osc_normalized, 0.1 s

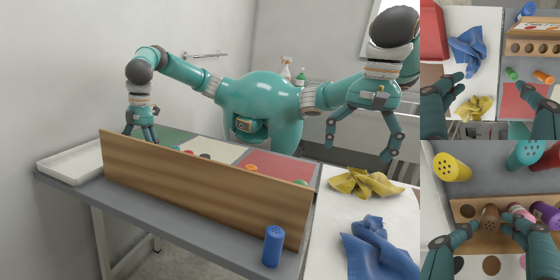R 640 -179 96, 6 -1 -100, -3 100 -2, 38, tips 0 -28 145, 12 27 146, -12 27 146. L 562 375 226, 1 0 -100, 0 -100 0, 90, tips 0 54 146, 12 -53 147, -12 -53 147. Base. Camera 1136 316 425, -82 -42 -38, -48 88 5

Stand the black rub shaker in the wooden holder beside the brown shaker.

[0.000, -0.001, 0.040, 0.000, 0.000, 0.000, 0.37, 0.000, -0.006, 0.000, 0.000, 0.000, 0.000, 0.000, 0.006, 0.000, 0.000, 0.000, 0.000, 0.000, 0.000, 0.000, -0.44, 0.000, 0.000, 0.000, 0.000, 0.000, 0.000, 0.000, 0.000, 0.000, 0.000, 0.000, 0.000]
